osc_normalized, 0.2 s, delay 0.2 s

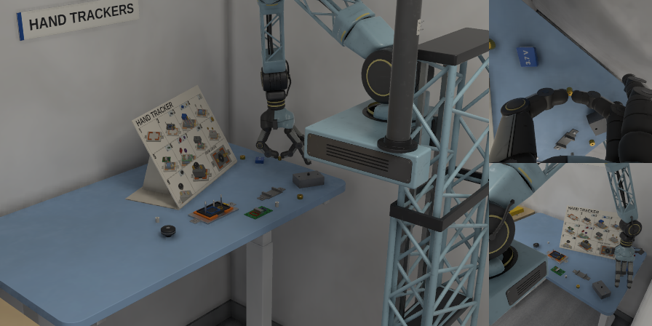R 606 -248 896, -7 -4 -100, -86 -51 9, 4, tips 0 -16 158, 30 100 174, 0 12 160, -30 97 176. Base. Camera -758 1565 1791, 60 -71 -38, -77 -64 0

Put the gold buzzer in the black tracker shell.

[-0.027, 0.148, 0.079, -0.113, -0.163, 0.023, 1.00, 0.000, 0.000, 0.000, 0.000, 0.000, 0.000, 0.000, 0.000, 0.000, 0.000, -0.015, -0.001, 0.000, 0.000, 0.000]
